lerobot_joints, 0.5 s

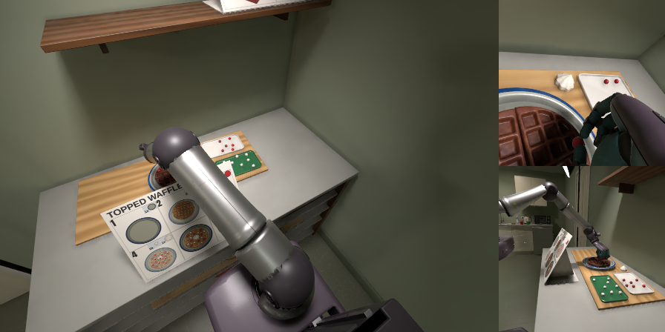R joints -18 65 -4 64 -49 47 103, 719 74 70, 4 -4 -100, 60 -80 6, 3, tips 18 33 106, 19 58 108, 7 44 66, -10 41 59, -21 41 54. Torso joints 746. Base. Camera 11 117 808, 56 -32 -76, -49 -87 0
{"j1.pos": -18.2, "j2.pos": 65.0, "j3.pos": -4.2, "j4.pos": 63.6, "j5.pos": -49.0, "j6.pos": 46.8, "j7.pos": 103.2, "grip.pos": 3, "thumb_x.pos": 17.6, "thumb_y.pos": 33.3, "thumb_z.pos": 106.4, "index_x.pos": 18.6, "index_y.pos": 58.1, "index_z.pos": 108.2, "middle_x.pos": 6.8, "middle_y.pos": 43.7, "middle_z.pos": 66.2, "ring_x.pos": -10.2, "ring_y.pos": 40.8, "ring_z.pos": 59.5, "little_x.pos": -21.4, "little_y.pos": 40.8, "little_z.pos": 53.7, "t1.pos": 746.0, "forward.pos": 0.0, "left.pos": 0.0, "turn_left.pos": 0.0}

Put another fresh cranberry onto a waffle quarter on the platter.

{"j1.pos": -27.4, "j2.pos": 64.8, "j3.pos": -2.5, "j4.pos": 65.0, "j5.pos": -42.7, "j6.pos": 57.6, "j7.pos": 114.7, "grip.pos": 0, "thumb_x.pos": 18.0, "thumb_y.pos": 35.5, "thumb_z.pos": 105.0, "index_x.pos": 19.2, "index_y.pos": 54.3, "index_z.pos": 106.5, "middle_x.pos": 6.8, "middle_y.pos": 43.7, "middle_z.pos": 66.7, "ring_x.pos": -10.4, "ring_y.pos": 40.9, "ring_z.pos": 59.3, "little_x.pos": -20.9, "little_y.pos": 40.4, "little_z.pos": 54.1, "t1.pos": 746.5, "forward.pos": 0.0, "left.pos": 0.2, "turn_left.pos": 0.0}
